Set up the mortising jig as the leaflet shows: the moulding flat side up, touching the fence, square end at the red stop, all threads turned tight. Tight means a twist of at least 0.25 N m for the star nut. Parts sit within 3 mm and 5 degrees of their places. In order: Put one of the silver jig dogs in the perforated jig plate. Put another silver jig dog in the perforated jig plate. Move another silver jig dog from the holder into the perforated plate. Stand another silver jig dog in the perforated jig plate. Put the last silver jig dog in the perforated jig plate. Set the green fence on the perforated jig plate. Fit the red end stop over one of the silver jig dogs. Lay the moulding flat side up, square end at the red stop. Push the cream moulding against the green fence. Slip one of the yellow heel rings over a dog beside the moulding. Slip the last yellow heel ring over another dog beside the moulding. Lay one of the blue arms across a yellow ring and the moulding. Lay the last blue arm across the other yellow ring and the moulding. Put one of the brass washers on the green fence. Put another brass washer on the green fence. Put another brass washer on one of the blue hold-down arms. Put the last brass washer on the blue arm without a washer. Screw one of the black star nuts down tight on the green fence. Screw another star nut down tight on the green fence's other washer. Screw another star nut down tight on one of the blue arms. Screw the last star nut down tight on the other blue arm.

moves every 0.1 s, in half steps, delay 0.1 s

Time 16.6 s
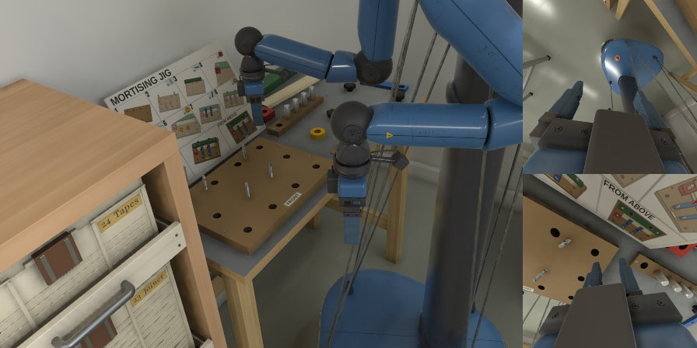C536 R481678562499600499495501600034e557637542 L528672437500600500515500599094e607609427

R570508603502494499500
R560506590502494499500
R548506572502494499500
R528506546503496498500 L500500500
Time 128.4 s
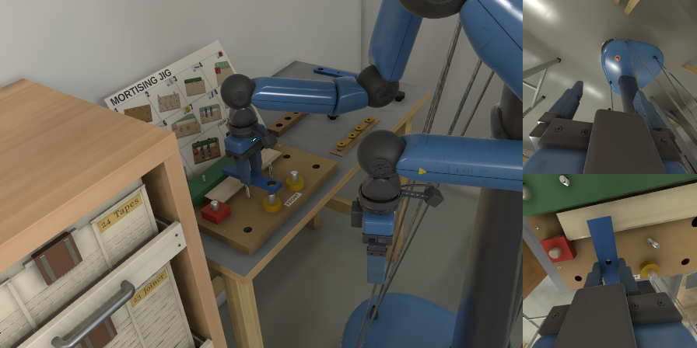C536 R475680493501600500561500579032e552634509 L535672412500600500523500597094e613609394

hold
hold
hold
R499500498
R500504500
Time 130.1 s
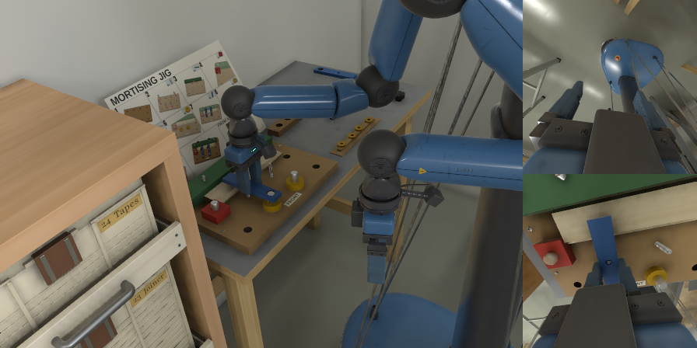C536 R474686492500600500561500579032e552634509 L536672412500600500523500597094e613609394

R502508499
R500508500
R500510500500500500510
R500506500
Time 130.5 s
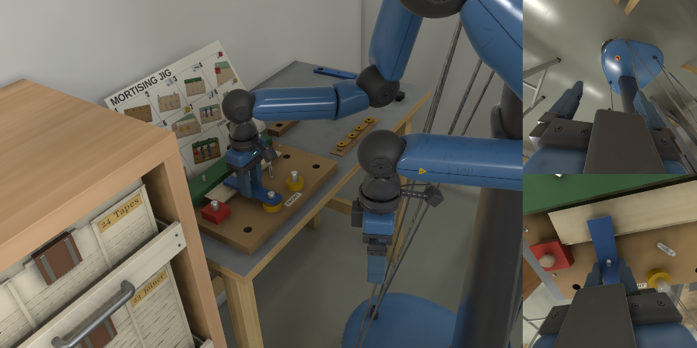C536 R475688492500600500561500579032e553634509 L536672412500600500523500597094e613609394

R500502500
hold
hold
hold
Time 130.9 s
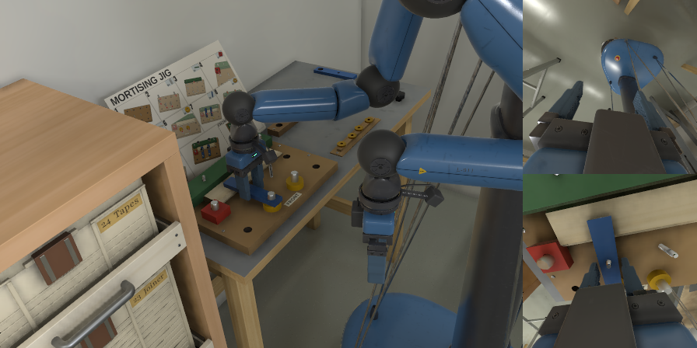C536 R475690492500600500561500579042e553634509 L536672412500600500523500597094e613609394

hold
R500488500
R500476500
R500468500
R501466502500500500504
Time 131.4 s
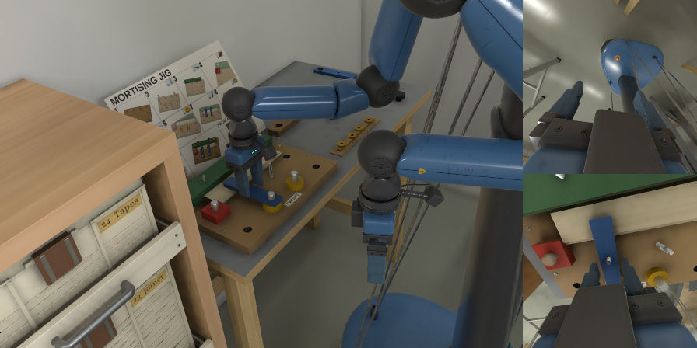C536 R475686492500600500561500579042e552634509 L536672412500600500523500597094e613609394

R503470505
R507474514
R519480535
R532484558
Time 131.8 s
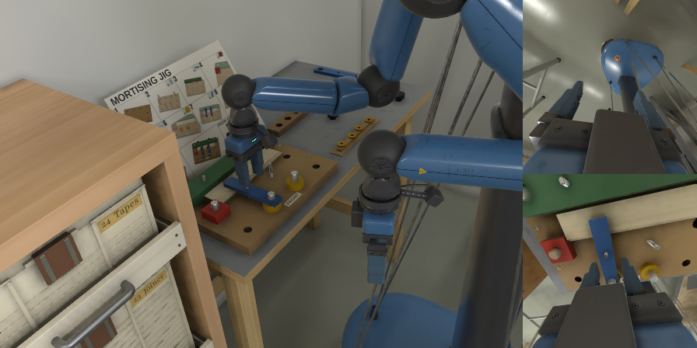C536 R476680495500600500561500579045e553634509 L535672412500600500523500597094e613609394

R546490580
R553494595
R557500601
R555502598
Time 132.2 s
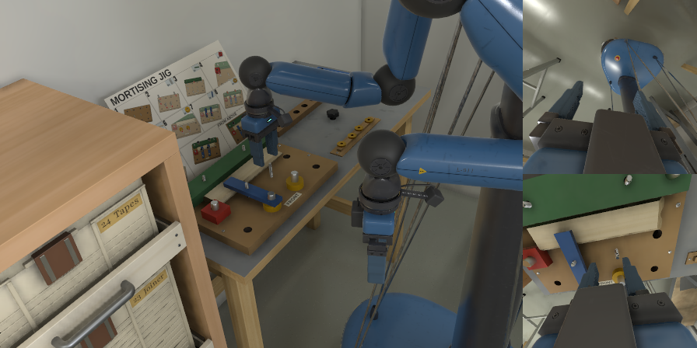C536 R486678513500600499561501579046e563636513 L536672412500600500523500597094e613609394

R549504585
R538506569
R523508545
R511506524
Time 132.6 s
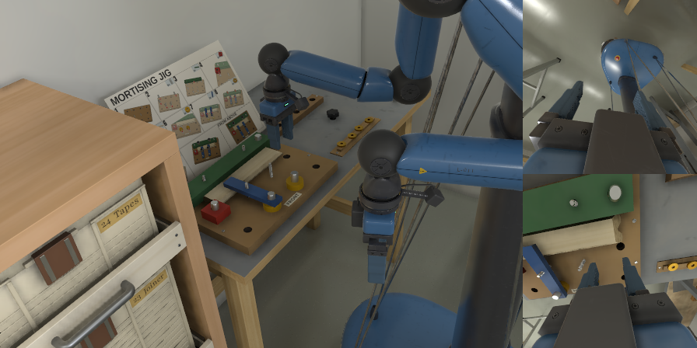C536 R496679530500600499561501579046e572637514 L536672412500600500523500597094e613609394

hold
R501502502
hold
hold
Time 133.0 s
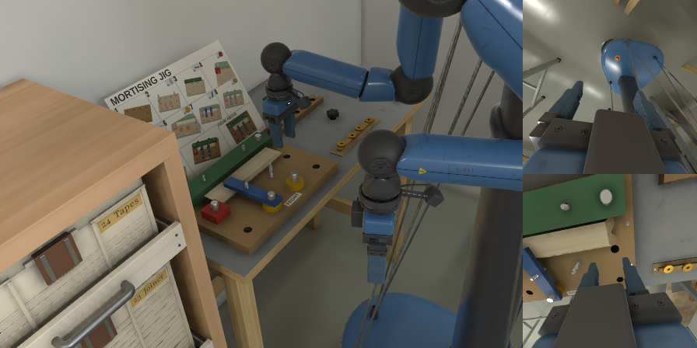C536 R497680532500600500561500579046e573637514 L536672412500600500523500597094e613609394

hold
B501493500
B504481500
R499500503 B507468501
B509457501
